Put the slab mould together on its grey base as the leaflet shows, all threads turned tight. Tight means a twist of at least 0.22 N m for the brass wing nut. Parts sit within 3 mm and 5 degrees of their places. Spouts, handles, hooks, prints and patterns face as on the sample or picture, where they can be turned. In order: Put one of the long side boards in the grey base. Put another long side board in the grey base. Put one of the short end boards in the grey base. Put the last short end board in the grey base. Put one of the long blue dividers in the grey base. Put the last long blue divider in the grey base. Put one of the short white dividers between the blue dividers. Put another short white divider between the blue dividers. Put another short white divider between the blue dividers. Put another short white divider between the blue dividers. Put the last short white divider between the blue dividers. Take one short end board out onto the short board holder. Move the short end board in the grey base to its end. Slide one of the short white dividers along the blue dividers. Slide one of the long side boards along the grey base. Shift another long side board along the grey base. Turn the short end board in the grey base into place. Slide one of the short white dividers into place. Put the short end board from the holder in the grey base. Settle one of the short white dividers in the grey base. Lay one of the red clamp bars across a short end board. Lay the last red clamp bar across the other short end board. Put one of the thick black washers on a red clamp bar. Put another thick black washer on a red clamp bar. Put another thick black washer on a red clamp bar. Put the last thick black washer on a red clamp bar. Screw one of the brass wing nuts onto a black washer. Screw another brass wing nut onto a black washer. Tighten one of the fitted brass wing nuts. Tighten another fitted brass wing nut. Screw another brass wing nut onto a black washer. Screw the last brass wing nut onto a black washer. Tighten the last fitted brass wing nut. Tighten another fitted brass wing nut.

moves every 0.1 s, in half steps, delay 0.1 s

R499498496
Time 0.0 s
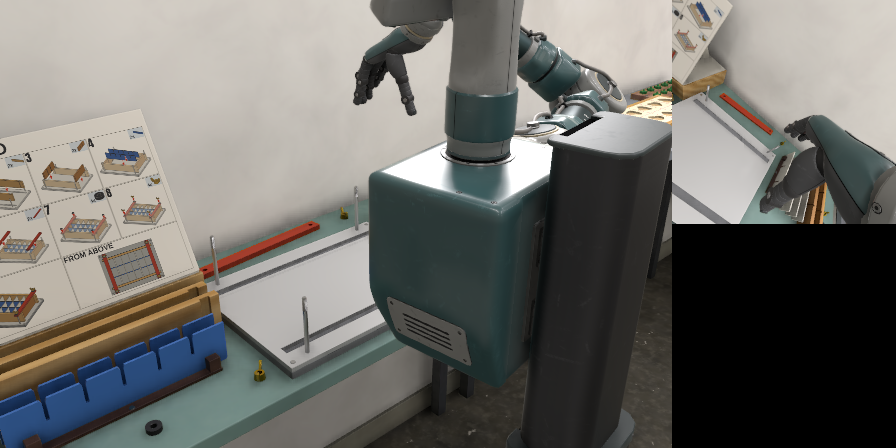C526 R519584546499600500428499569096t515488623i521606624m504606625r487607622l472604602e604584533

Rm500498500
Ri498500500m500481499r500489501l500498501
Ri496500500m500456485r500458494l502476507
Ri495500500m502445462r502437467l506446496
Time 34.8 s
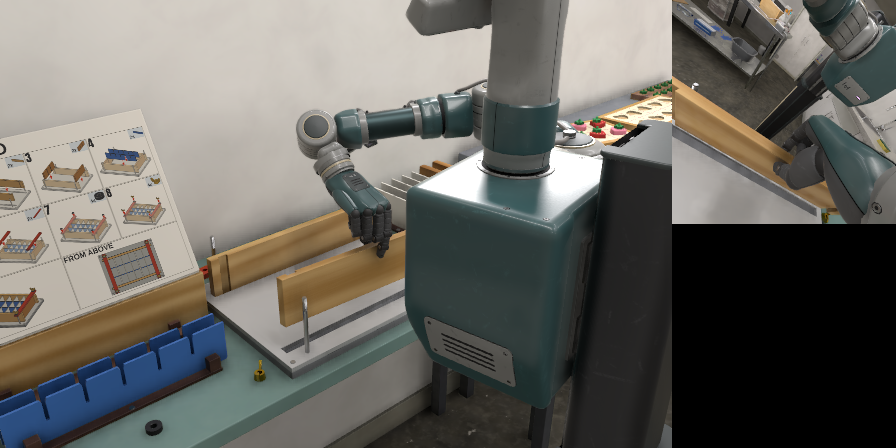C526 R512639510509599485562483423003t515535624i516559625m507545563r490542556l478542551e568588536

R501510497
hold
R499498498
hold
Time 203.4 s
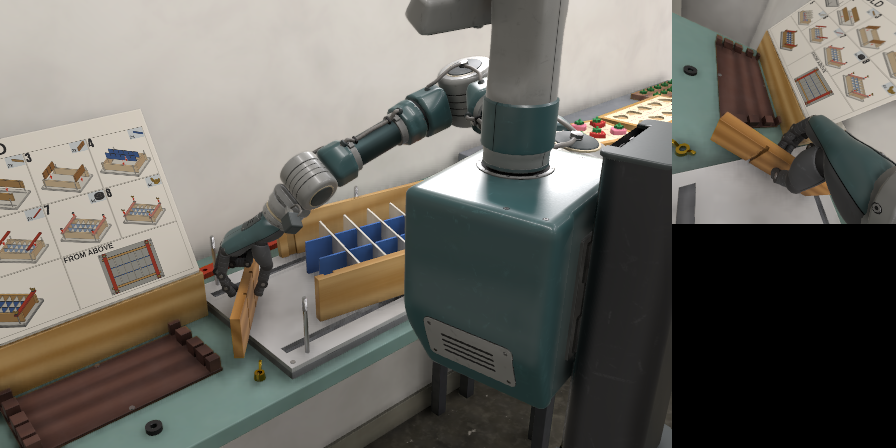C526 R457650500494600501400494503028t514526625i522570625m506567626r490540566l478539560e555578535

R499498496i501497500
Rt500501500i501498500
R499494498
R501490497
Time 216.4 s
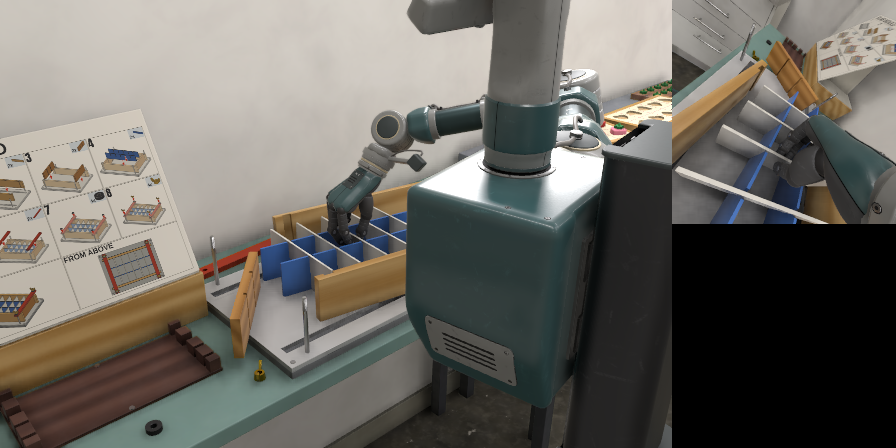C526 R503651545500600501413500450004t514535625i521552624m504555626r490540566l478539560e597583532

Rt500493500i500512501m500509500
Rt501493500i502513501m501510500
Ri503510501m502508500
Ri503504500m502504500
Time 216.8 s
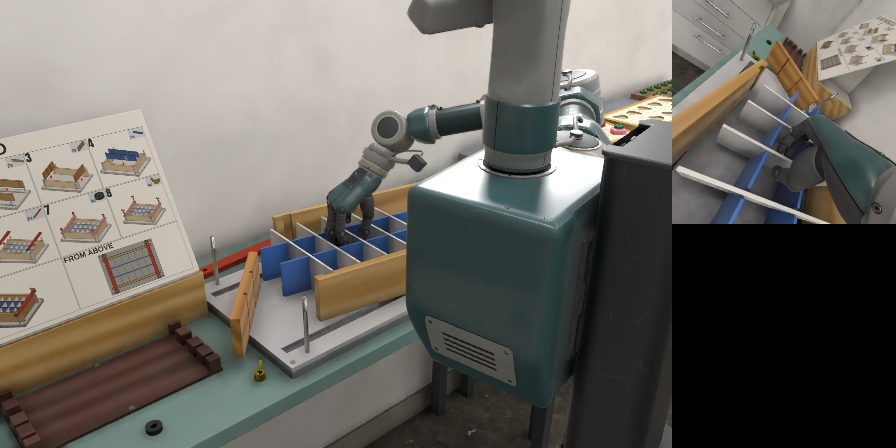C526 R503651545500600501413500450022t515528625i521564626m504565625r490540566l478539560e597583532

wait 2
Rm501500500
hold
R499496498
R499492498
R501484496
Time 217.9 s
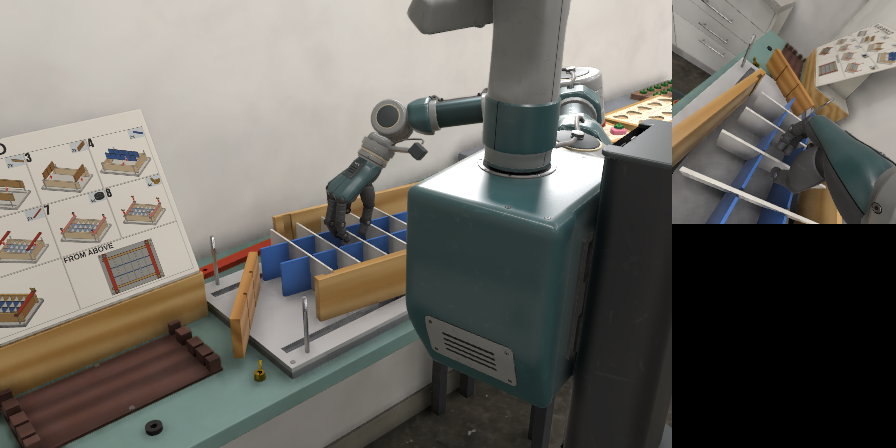C526 R504645544500600501416500446025t515526625i523566625m506567625r490540566l478539560e597582532

R511470488500460500500e479494507
R516478484500450500500e475498508
R519484481500442500500e471498509
R526488475499438498500e475494506
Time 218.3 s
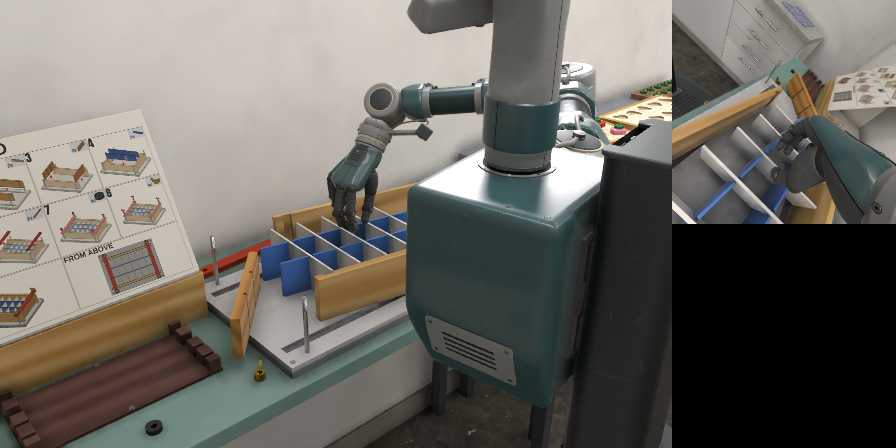C526 R507639542499600501438500422025t515526625i523566625m506567625r490540566l478539560e594580533

R532490469499436498500
R539488463500436500500
R543488457498436501500
R549492455499436498500
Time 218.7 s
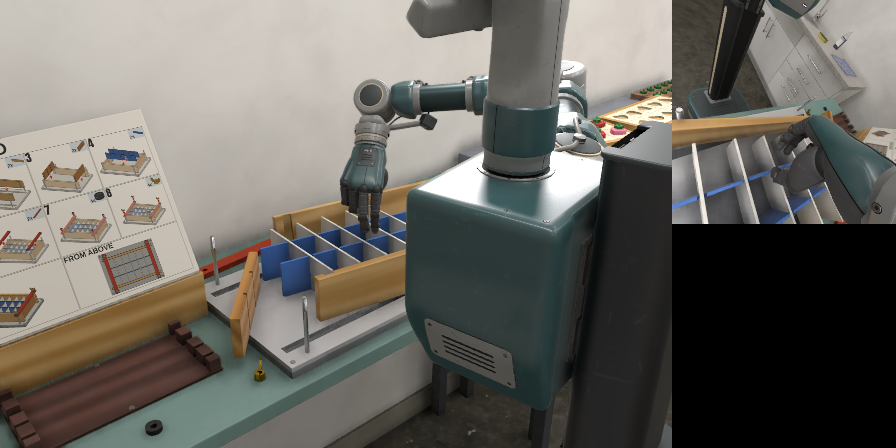C526 R514637535498600501481500402025t515526625i523566625m506567625r490540566l478539560e591579534

R551494457499438498500e504492499
R550496459500440500500
R547502462500446500500
R540508468499456498500
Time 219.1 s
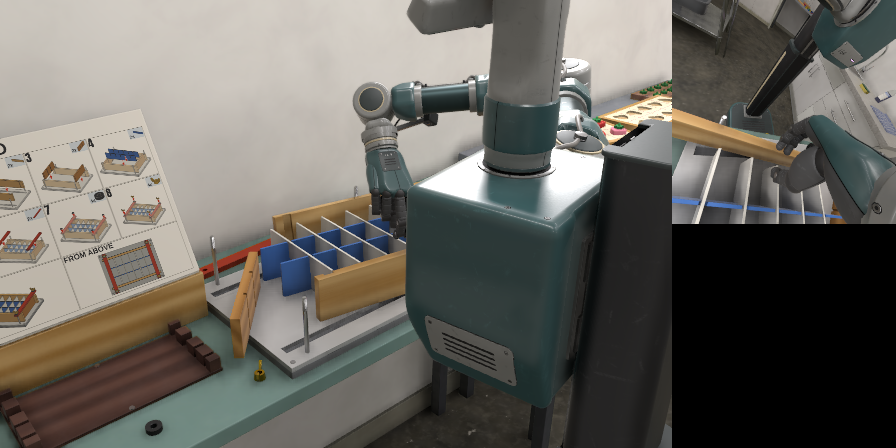C526 R525636527498600500528501404025t515526625i523566625m506567625r490540566l478539560e592578533

R529510478501468497500
R519510486502480499500
R510508491500490500500
R503504495
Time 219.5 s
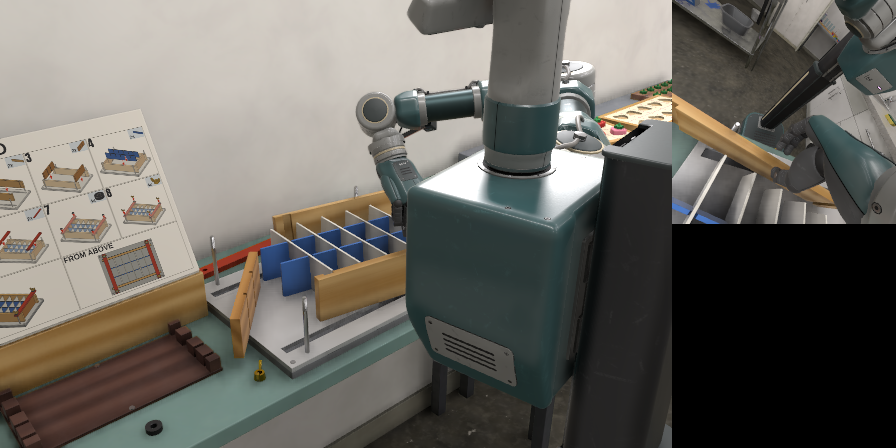C526 R530638523499600500547501412025t515526625i523566625m506567625r490540566l478539560e594580533

hold
R499500496
hold
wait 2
R501502497
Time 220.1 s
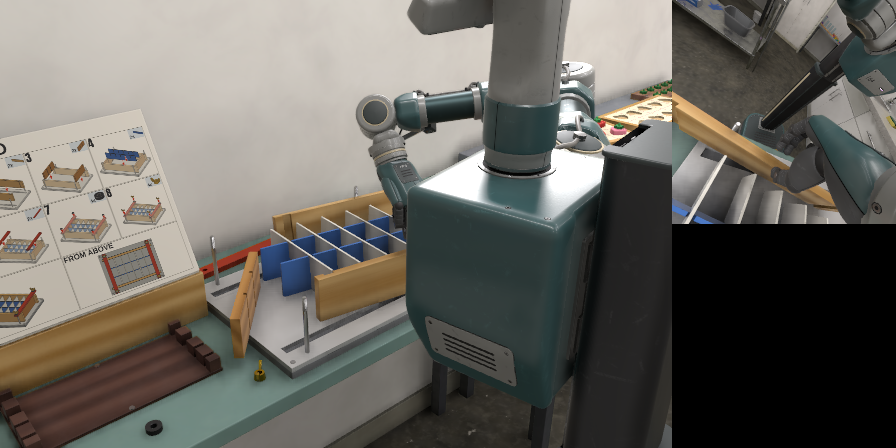C526 R531639523499600500548501412025t515526625i523566625m506567625r490540566l478539560e594580533

R501506497
R499514498
R499518498
R499522498
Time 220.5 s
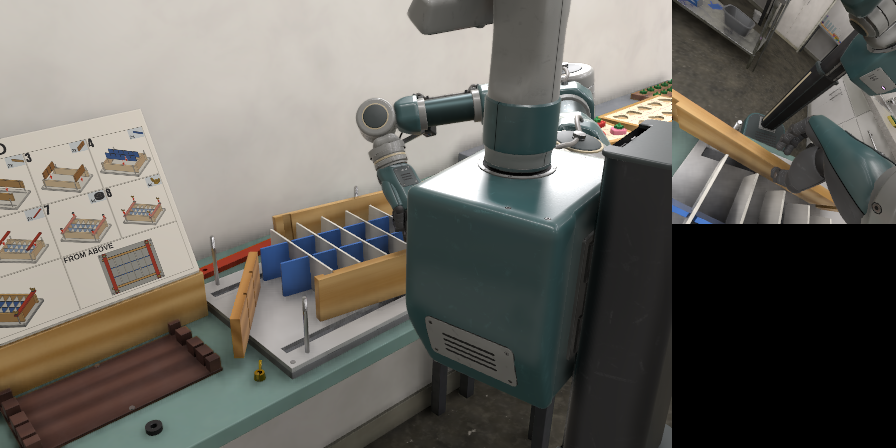C526 R531641523499600500548501412025t515526625i523566625m506567625r490540566l478539560e594580533

R501522496
R501522496
R501520497
R499514498
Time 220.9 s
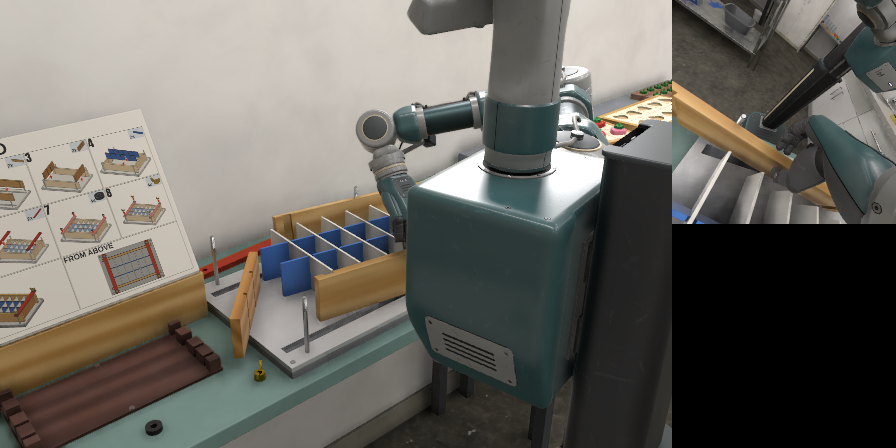C526 R531646523499600500548501412025t515526625i523566625m506567625r490540566l478539560e593582533

R499508498
R501504497
hold
hold
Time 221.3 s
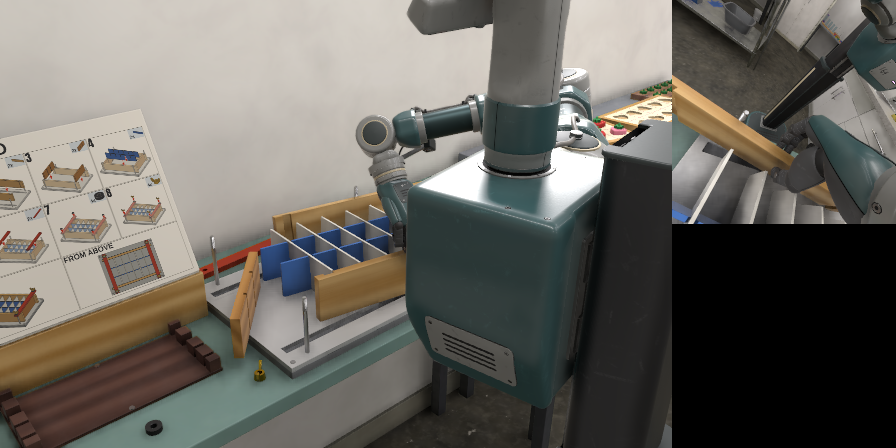C526 R531648523499600500548501412025t515526625i523566625m506567625r490540566l478539560e593583533

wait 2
Rt501509500i498493500m498493500
Rt501510500i498492500m498491500
Ri498492500m498493500
Rt500508499
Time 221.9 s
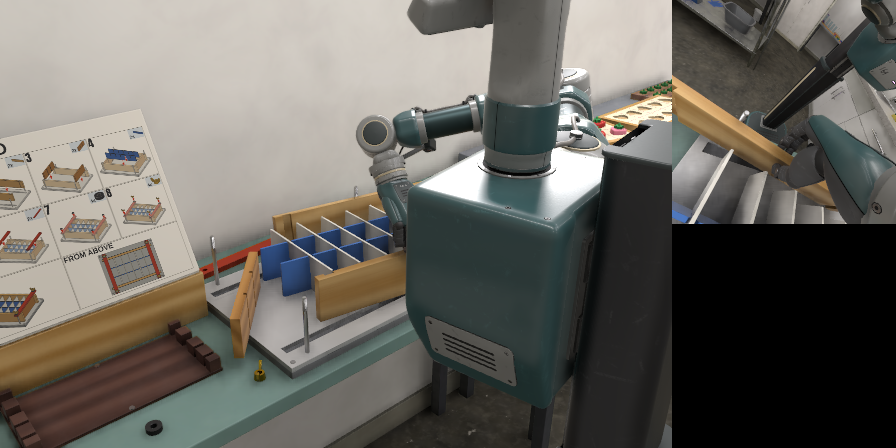C526 R531648523499600500548501412014t516532625i522561626m505561626r490540566l478539560e593583533

Rt501511498i499493499m499496499
Rt501515496i499491498m500494498
Rt501518494i499488497m500492497
Rt501519493i499486495m501491496
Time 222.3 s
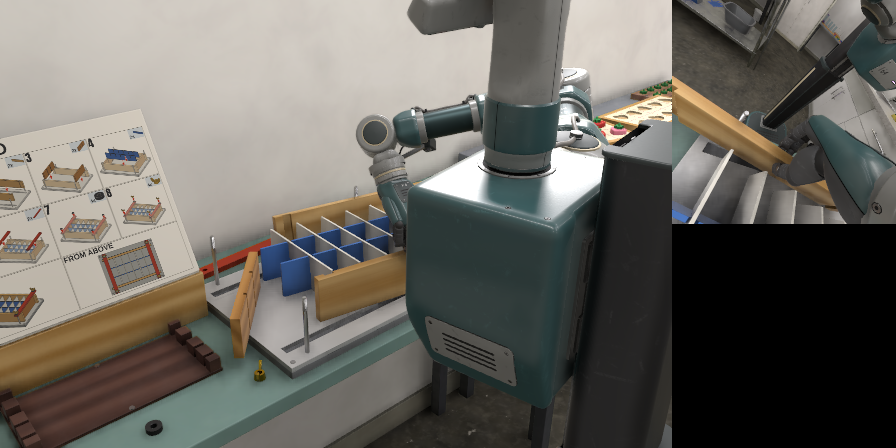C526 R531648523499600500548501412012t515533626i521559627m504560626r490540566l478539560e593583533

Ri499487495m501490495
Rt501521492i500489496m501490494
hold
hold
hold
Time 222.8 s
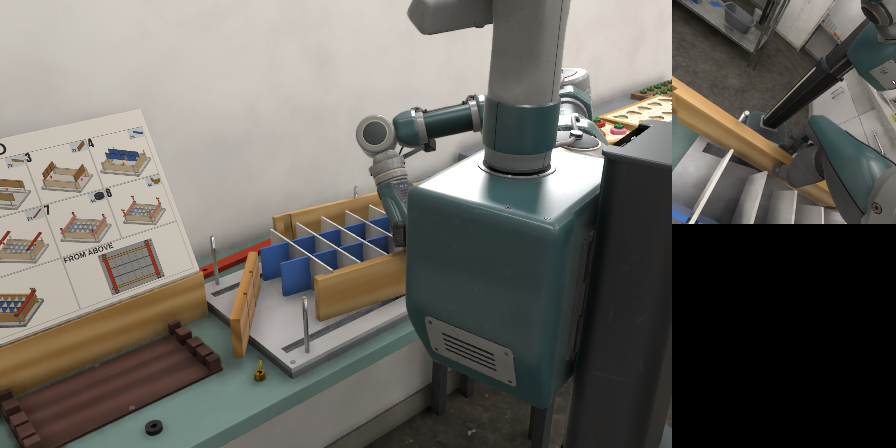C526 R531648523499600500548501412011t515533625i522558626m504559625r490540566l478539560e593583533

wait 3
R501496497
R499494498499498498500
R496490495
R491486490500496500500
R481486481501492502500e480486504
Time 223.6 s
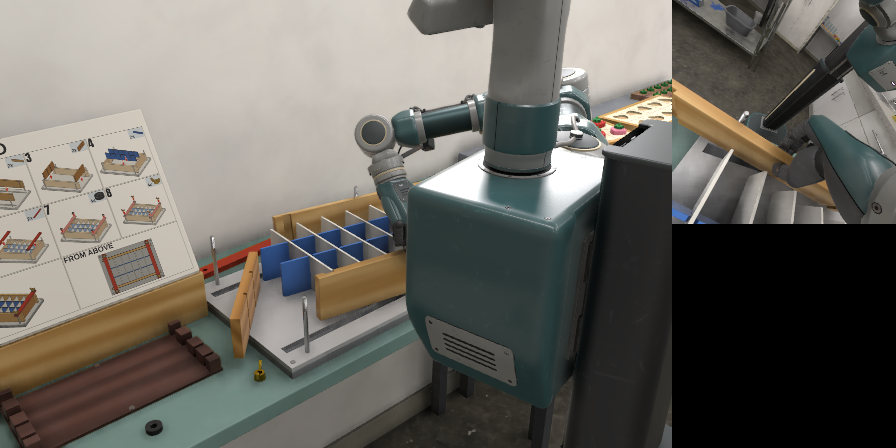C526 R530647523500600500549500413011t515533625i522558626m504559625r490540566l478539560e592582533

R473486473500488500500e471486507
R464488467500486500500
R461494464500484500500
R461498464500486500500
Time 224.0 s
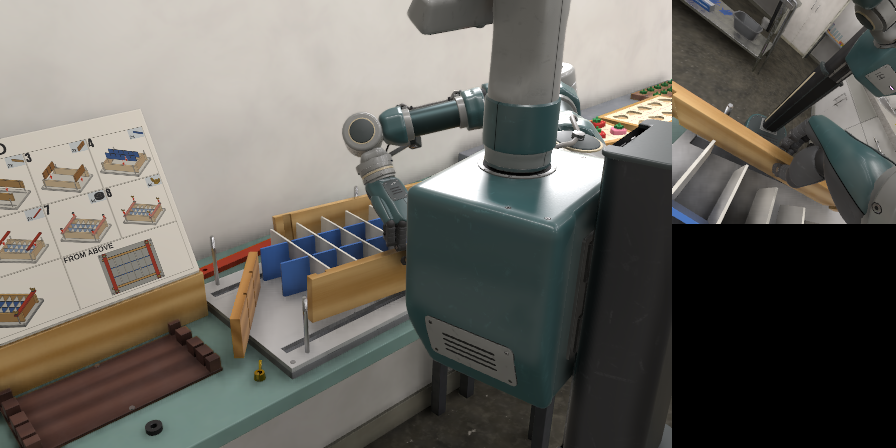C526 R525645518500600500555500417011t515533625i522558626m504559625r490540566l478539560e586580535

R461498464500490500500
R464498467
R469496470501498502500
R480496477501498502500
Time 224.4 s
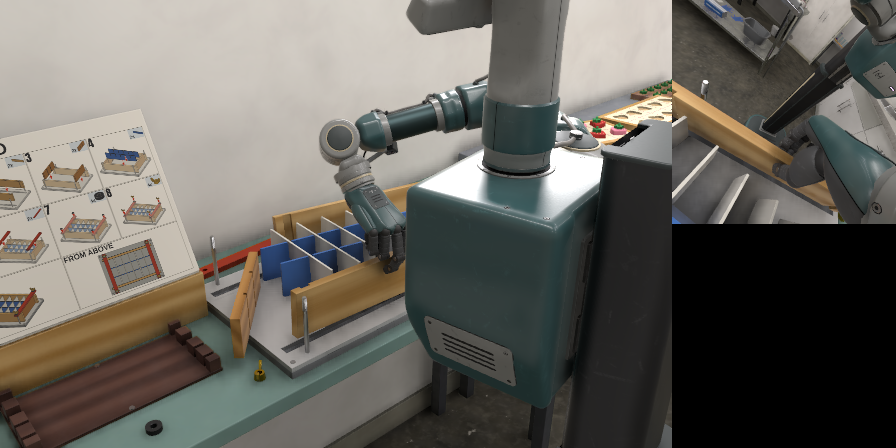C526 R517645511500600500562500421011t515533625i522558626m504559625r490540566l478539560e576581536

R489498487500498500500
R494498494
hold
hold
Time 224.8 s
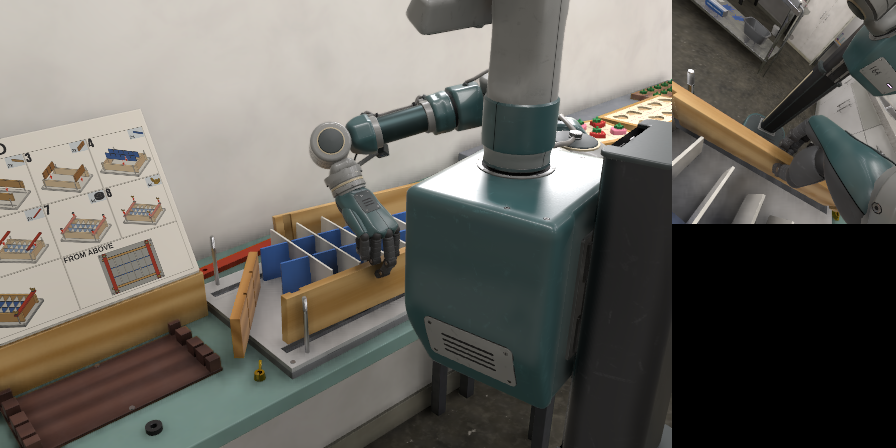C526 R513645508500600500563500422011t515533625i522558626m504559625r490540566l478539560e572581536

hold
hold
hold
R499500498e500496500
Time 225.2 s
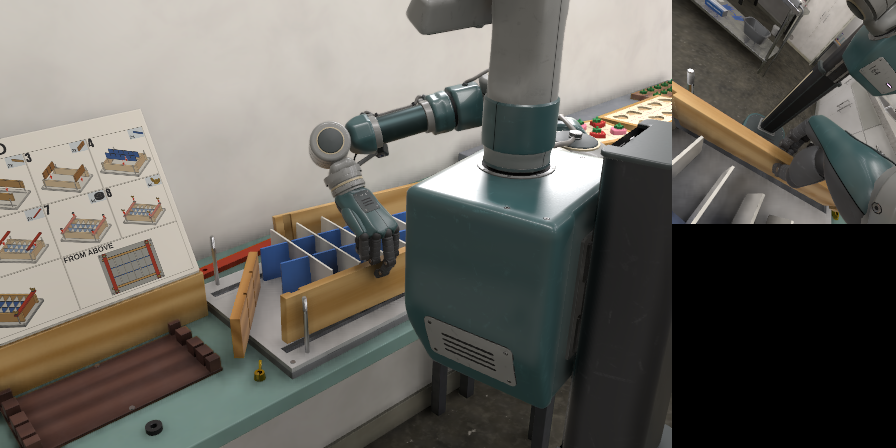C526 R513645508499600500563500422011t515533625i522558626m504559625r490540566l478539560e572581536

R497502499502502499500e494498500
R496504499502504499500e494500500
R496506499e494504500
R496506499e494504500
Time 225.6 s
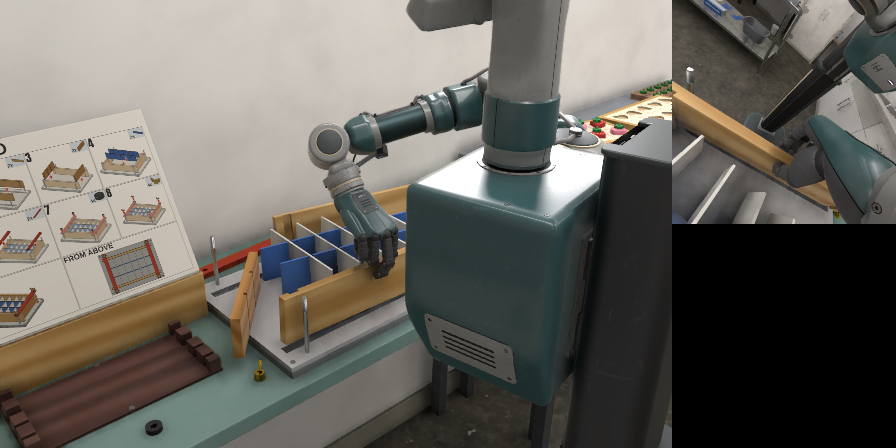C526 R513646508500600500562500421011t515533625i522558626m504559625r490540566l478539560e571580536

R497506499501498497500e494500500
R499506498501496497500
R501504497
R504502499502500499500
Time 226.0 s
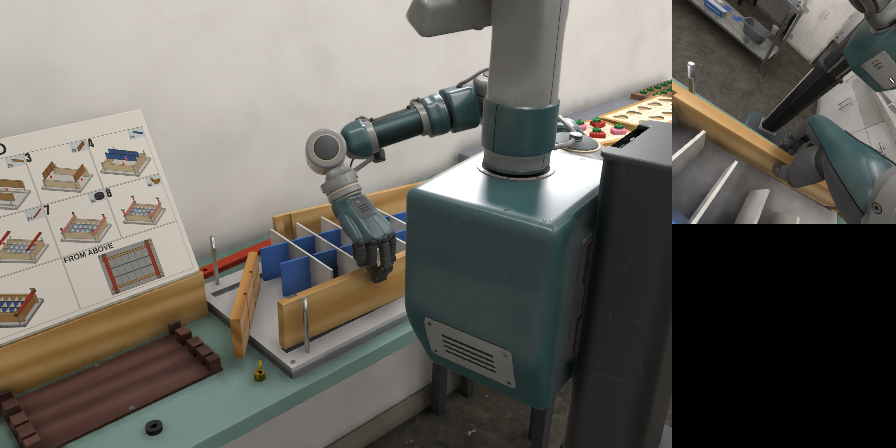C526 R512648509501600501562500422011t515533625i522558626m504559625r490540566l478539560e569581536

R504504499
R501506497501502497500
R499506496
R499504496502500499500
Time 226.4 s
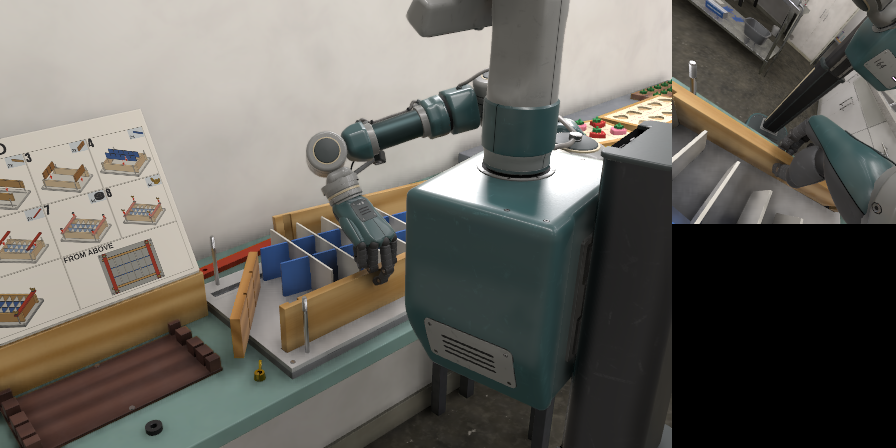C526 R513649509502600502562500422011t515533625i522558626m504559625r490540566l478539560e569581536

R499502496
hold
hold
hold
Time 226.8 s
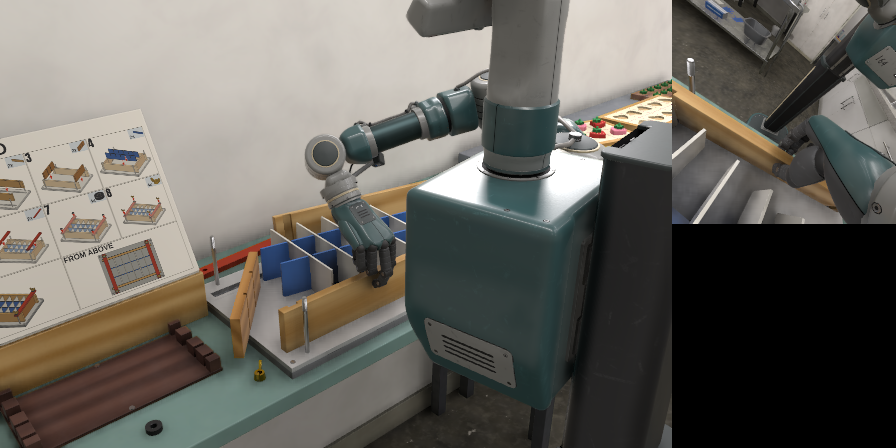C526 R512650509502600502562500422013t515532625i522559626m504559625r490540566l478539560e569582536

R501500497t499502499i500499499m500500501
Rt500499500i500499500m500499500
R501496497i500501500m500501500
R499490498t500499500i500501500m500501499
R499478498t500499500i499502500m500502500
R500466500500502500500t500498500i499503500m500503500
R502460506500510500500t500495499i500508499m500508500
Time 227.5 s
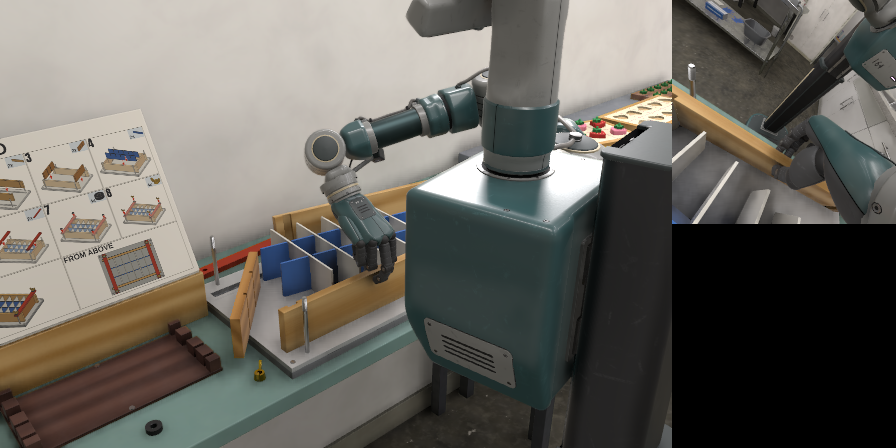C526 R512647509502600502562500421016t515530625i521561626m504561625r490540566l478539560e569581536

R502458514500520500500t500496499i502506499m501506500
R501464525500532500500t500498499m502503500e533484498
R503470535500542500500i502501500
R503480543497552499500i501500500
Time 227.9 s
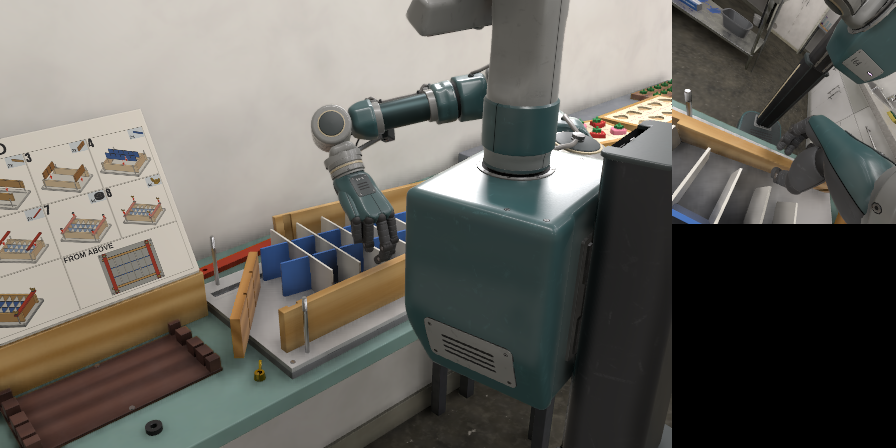C526 R513639513502600502546500411026t515526624i523567625m505567625r490540566l478539560e574578536

R503490549497560499500
R504492553500562500500
R506492553502562499500e544498492
R506492553501564497500
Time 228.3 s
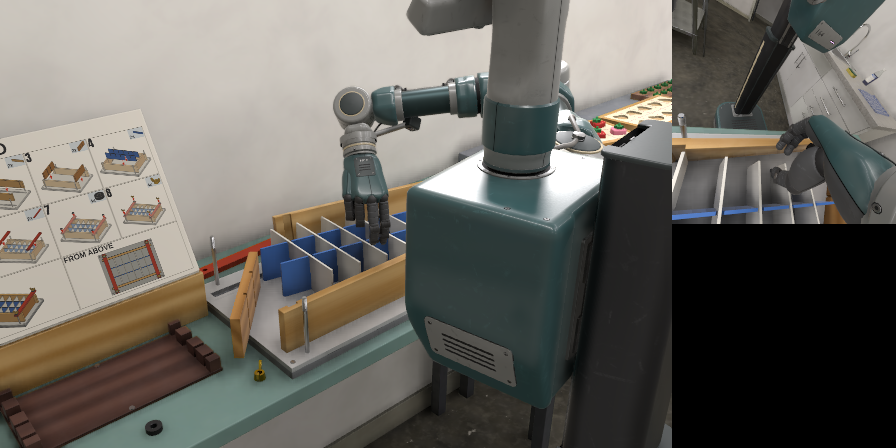C526 R514636525503600499503499400026t515526624i523567625m506567625r490540566l478539560e584579535

R502492554499564498500
R502494554499562498500
R503494556501562496500
R503492558501562496500
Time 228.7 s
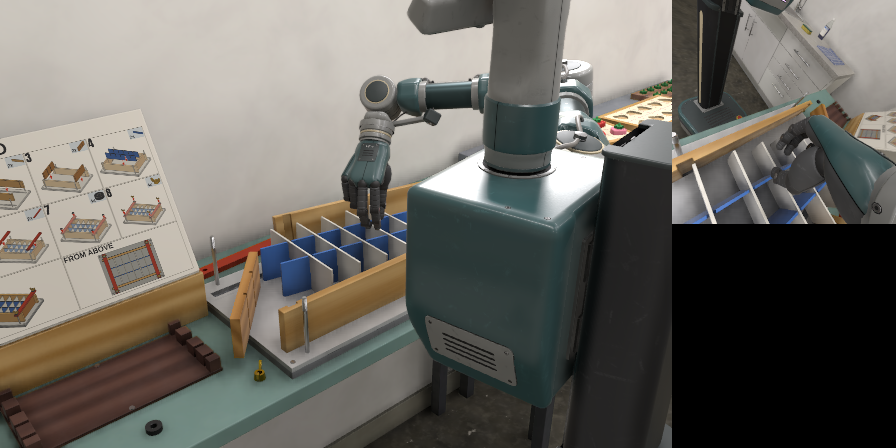C526 R514635537504600496457498410026t515526624i523567625m506567625r490540566l478539560e593579533

R502492558501562497500
R502492558501562496500e526494490
R502492560501562496500
R500492559501562496500
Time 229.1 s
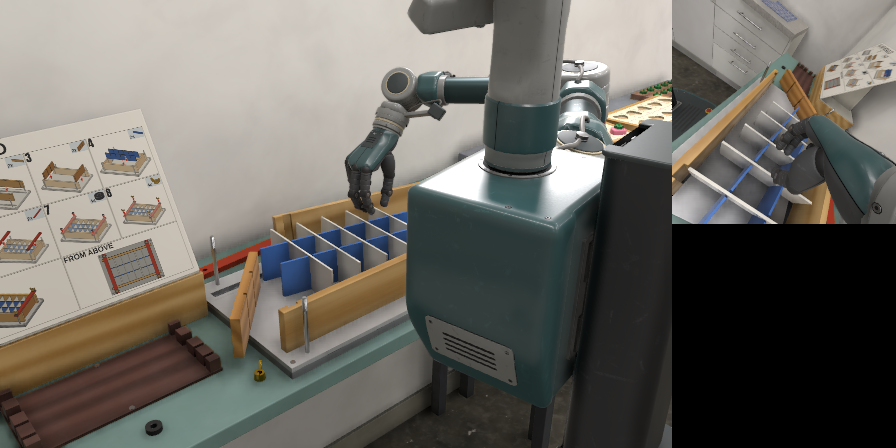C526 R515633551505600493420500440026t515526624i523567625m506567625r490540566l478539560e599579531

R499494557500562494500
R500494554502562493500
R502494552502562493500
R500494546502562493500
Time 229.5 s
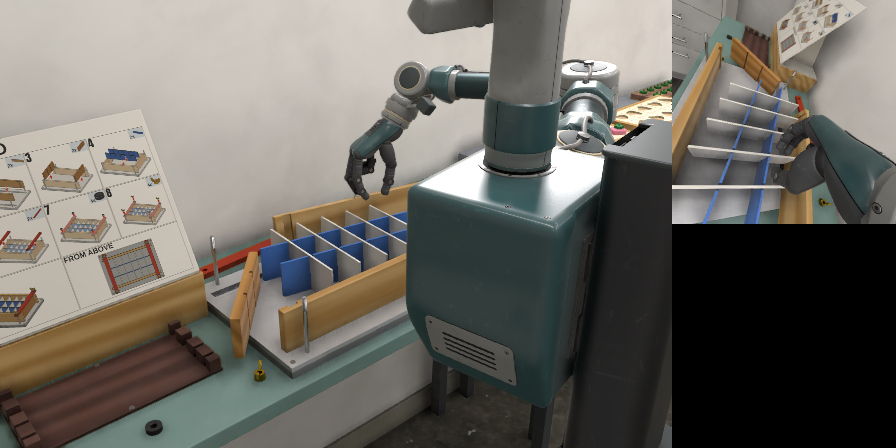C526 R515632564506599490402504483026t515526624i523567625m506567625r490540566l478539560e602579530

R499494542502564493500e507490496
R498496540503564491500
R500494540503562491500
R499496538501562491500
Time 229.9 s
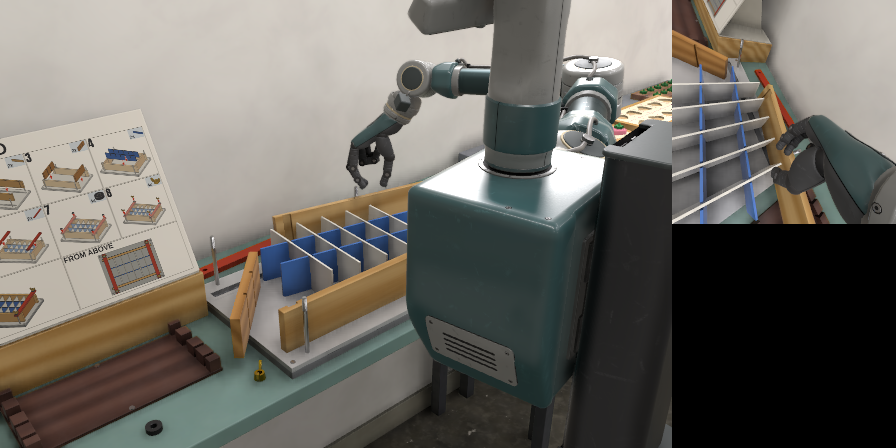C526 R515632574507599488405510530026t515526624i523567625m506567625r490540566l478539560e604577529

R499496538501562491500
R497498539503562491500
R497500537503560491500e469482510
R499510532502552493500e469486510
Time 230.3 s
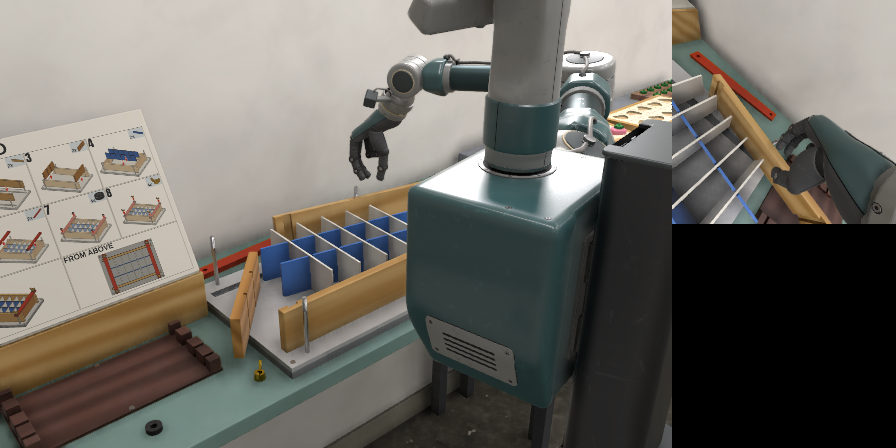C526 R515631583507599486430515569026t515526624i523567625m506567625r490540566l478539560e600575530

R500518525502542493500e469494510
R500526515503528495500e475498508
R500524508501516497500
R501518502501508497500
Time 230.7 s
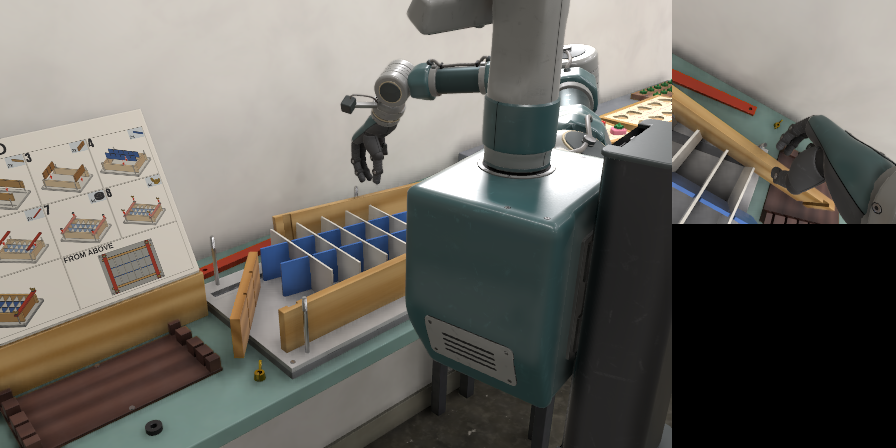C526 R514636588507599485452517586026t515526624i523567625m506567625r490540566l478539560e594573532

R499512498
R501506496500500500500
R501502496
hold
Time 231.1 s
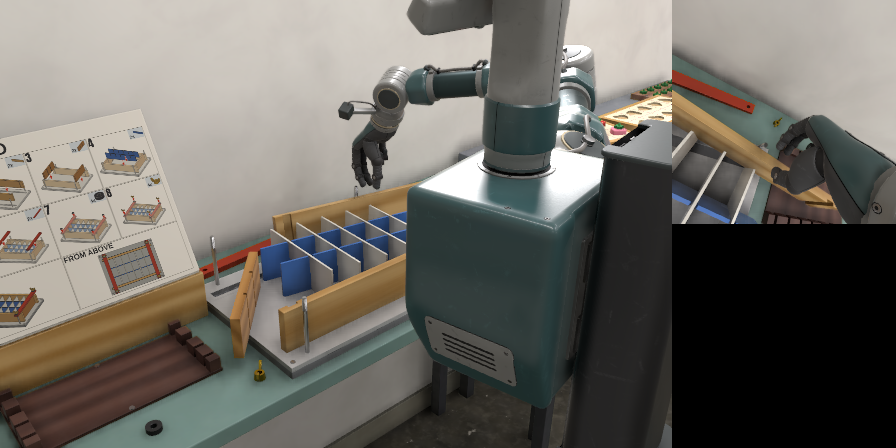C526 R515638589508599485454517587026t515526624i523567625m506567625r490540566l478539560e593573532

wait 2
R501500496
R501506496
R503512495500502500500
R505518494
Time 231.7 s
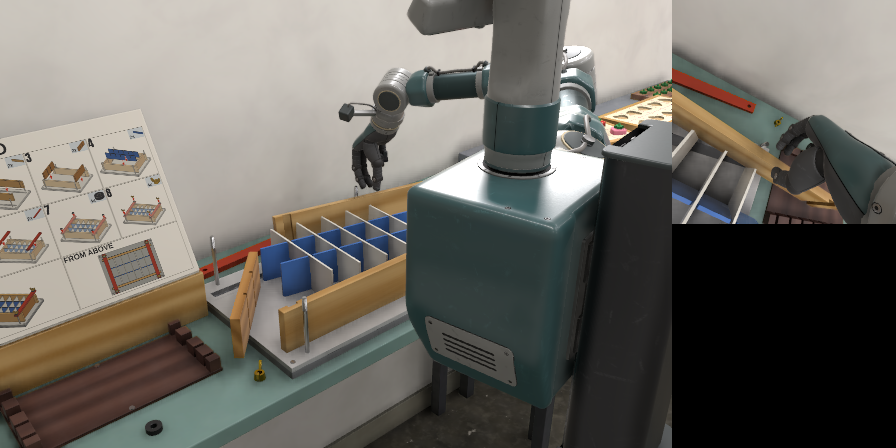C526 R515640588508598484454517587026t515526624i523567625m506567625r490540566l478539560e593574532

R504520492503502501500
R502522493
R502522493500502500500
R502520493
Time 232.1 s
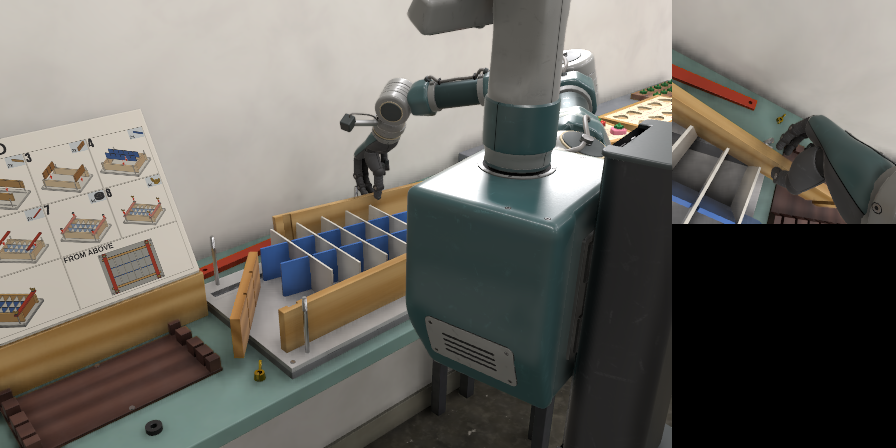C526 R515644588507599485455516588026t515526624i523567625m506567625r490540566l478539560e594575532

R501514496
R501508496
R501502496
hold
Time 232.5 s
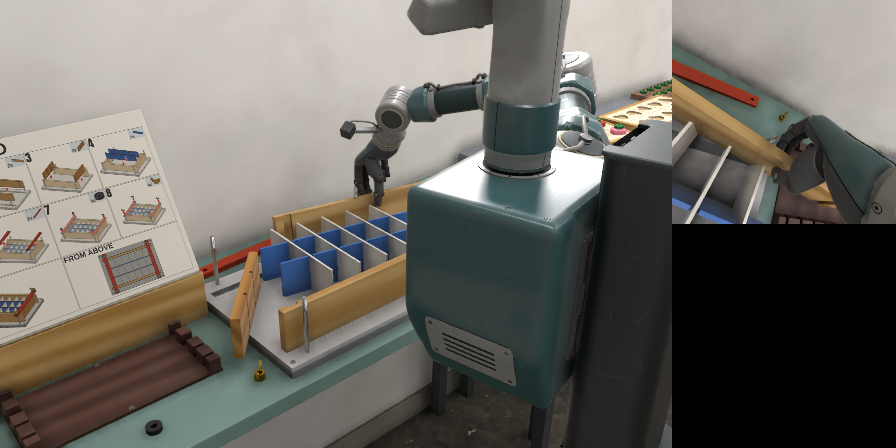C526 R515647587507599485455517588026t515526624i523567625m506567625r490540566l478539560e594576533

hold
Rt501506500i498494500m498493500
Rt501513500i498492500m498490500
Ri498492500
Rt501509500i499493500
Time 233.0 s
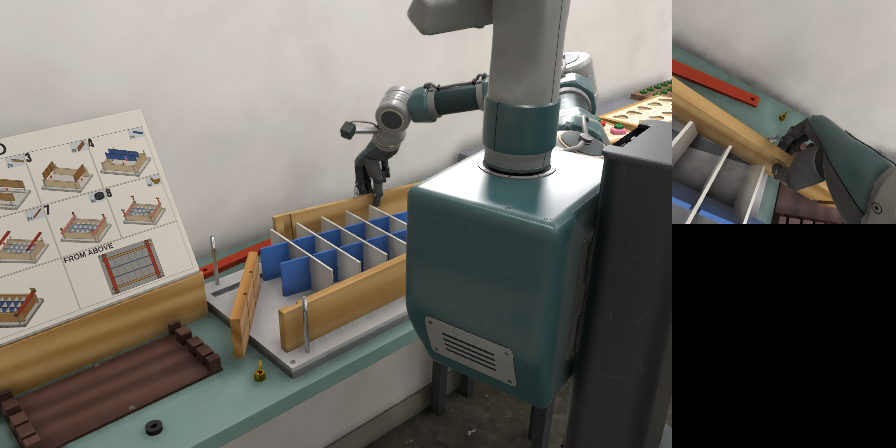C526 R515647587507599485455517588014t515532625i522561626m504560626r490540566l478539560e594576533

Rt501514498i499492499m500493499
Rt501520495i499490498m501491497
Rt502526493i499488497m501490497
Rt502530489
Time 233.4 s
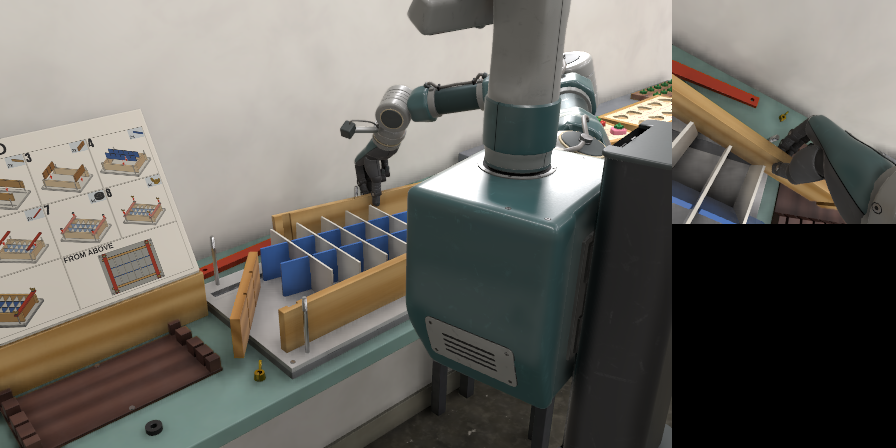C526 R515647587507599485455517588011t515533626i521559627m504559627r490540566l478539560e594576533

Rt501530489
Rt500527490
hold
hold
hold
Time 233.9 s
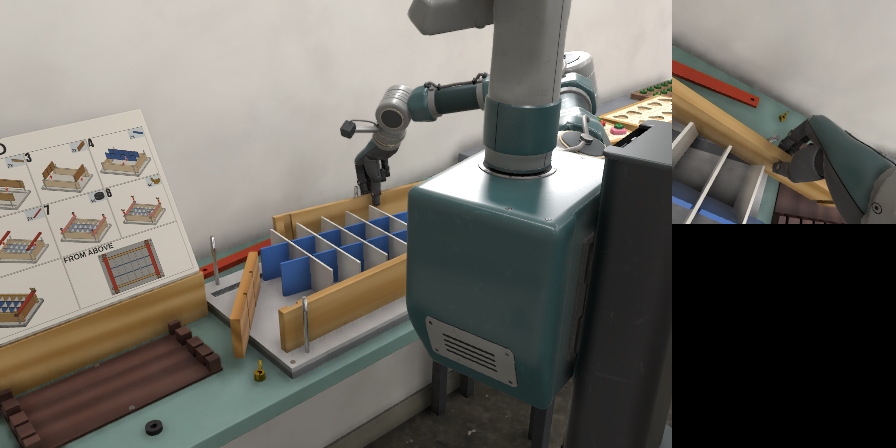C526 R515647587507599485455517588011t515534626i521560627m504560628r490540566l478539560e594576533

R501498497503500501500
R503494495505500503500
R504490492508500504500
R503486491510500505500
R503482491511500509500
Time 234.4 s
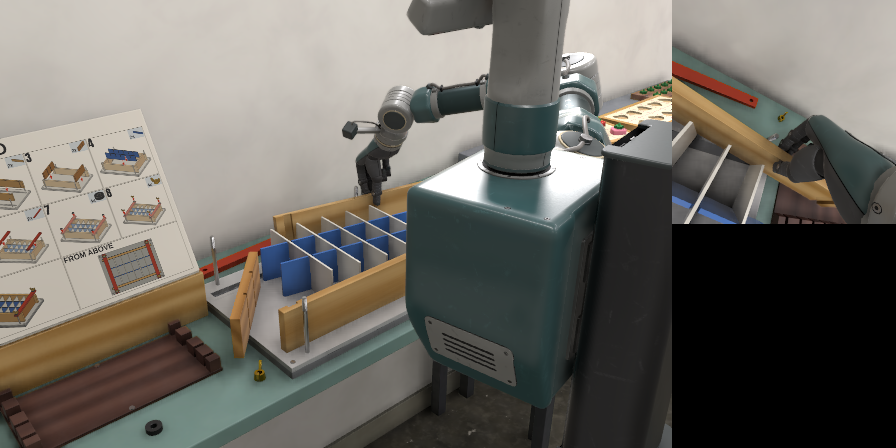C526 R516647587505599488455513588011t515535626i521560628m504560628r490540566l478539560e596576532

R505478490511500509500
R506476492509500510500
R504476492509500510500
R503482495506500506500
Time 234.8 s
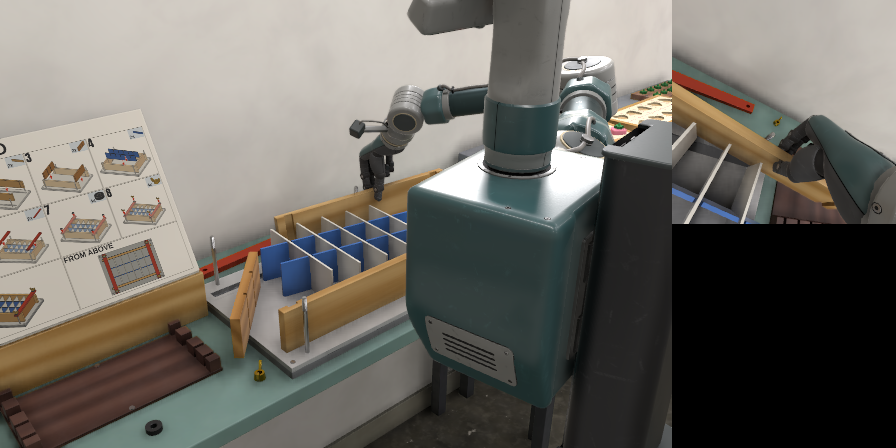C526 R516643586499600496455503589011t515535626i521561628m504560628r490540566l478539560e602578530

R503488495503500503500
R501492496
R501494496501500502500
R499496498
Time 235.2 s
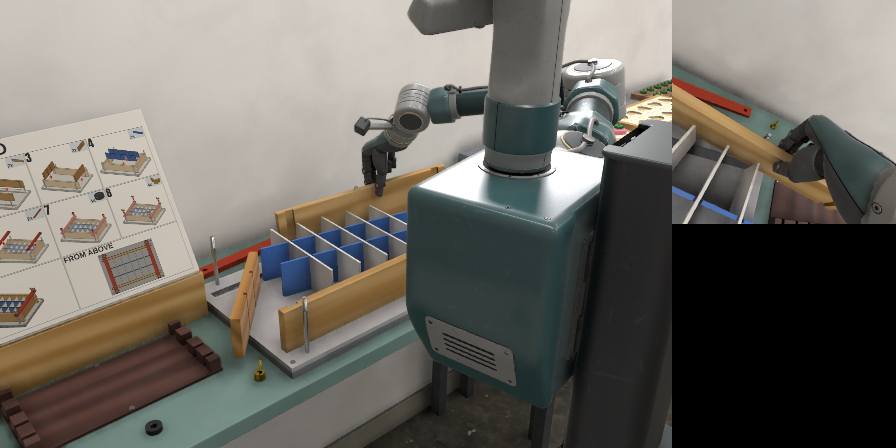C526 R517641585496600499455499589011t515535626i521561628m504560628r490540566l478539560e605578529

hold
hold
hold
R501492496501500502500
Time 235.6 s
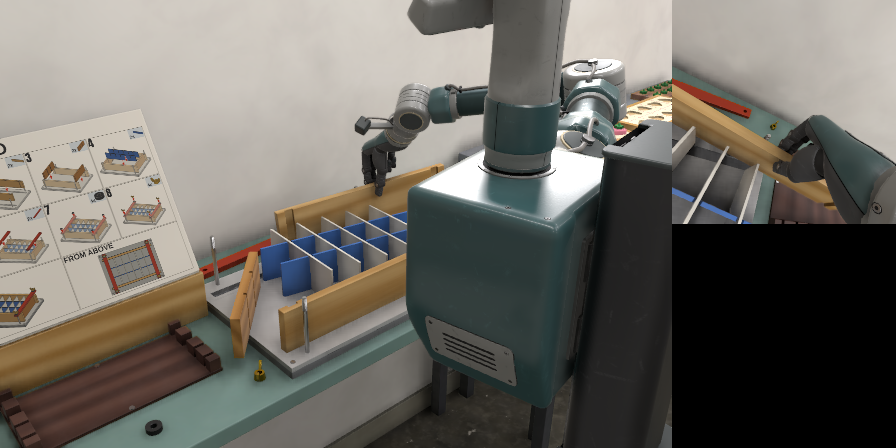C526 R517640586495600499455499589011t515535626i521561628m504560628r490540566l478539560e605578529

R503488495501500504500
R505480494500500508500
R505474494501500510500
R498472492501500510500
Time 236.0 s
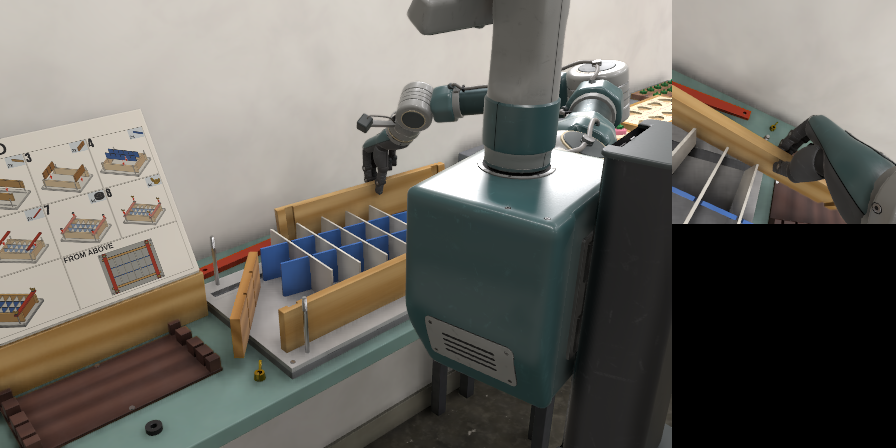C526 R517639585492600500455497589011t515535626i521561628m504560628r490540566l478539560e607579528

R488476489500498508500
R476486484e487490506
R464492480501500502500e480484509
R459496475
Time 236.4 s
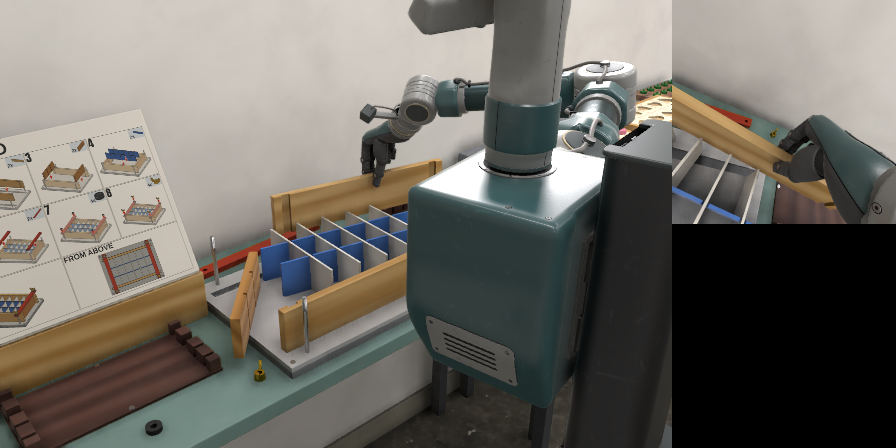C526 R515634584487599500454494589011t514535626i521561628m504561628r490540566l478539560e608578527

R459496475
R459498475
R459502477
R459508477
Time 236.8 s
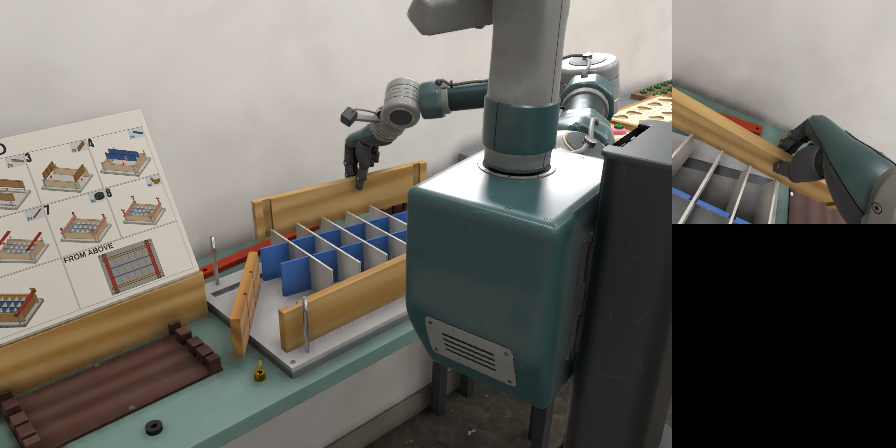C526 R505634579487599500454494589011t514535626i521561628m504561628r490540566l478539560e601576530

R461512477
R463514476
R464514478
R464516478
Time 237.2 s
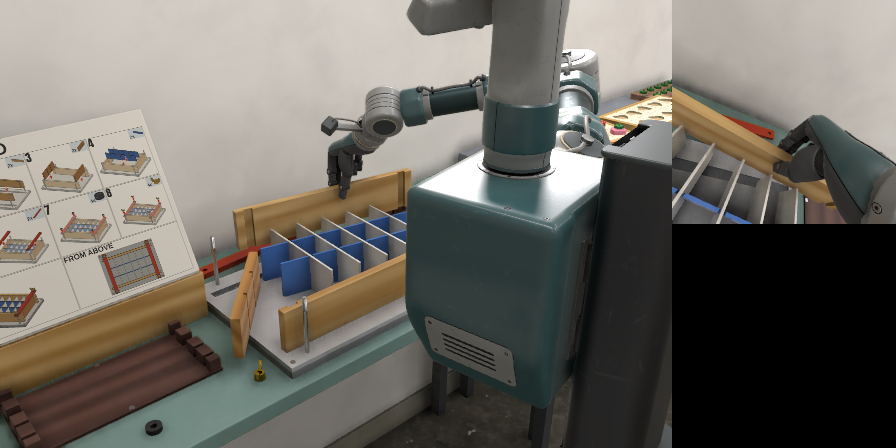C526 R497637575487599500454494589011t514535626i521561628m504561628r490540566l478539560e594575532

R466514479
R476510484
R484504490e482494504
R494500494
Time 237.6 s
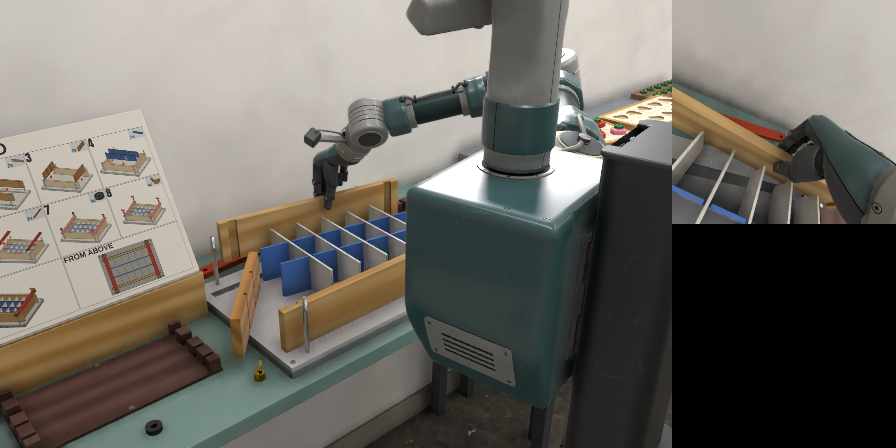C526 R490641571487599500454494589011t514535626i521561628m504561628r490540566l478539560e588575534

hold
R501498497
hold
hold
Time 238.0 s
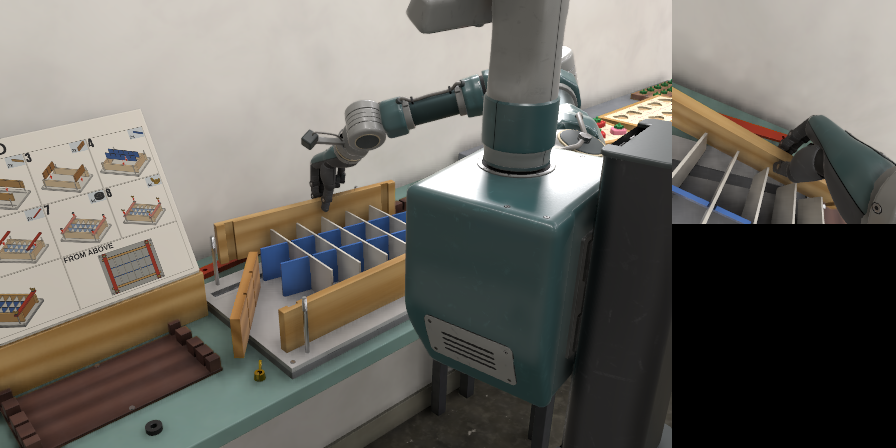C526 R489641571487599500454494589011t514535626i521561628m504561628r490540566l478539560e586574534

hold
R501496496
R503496495500498500500
R505496494500496500500
R506496492501494502500
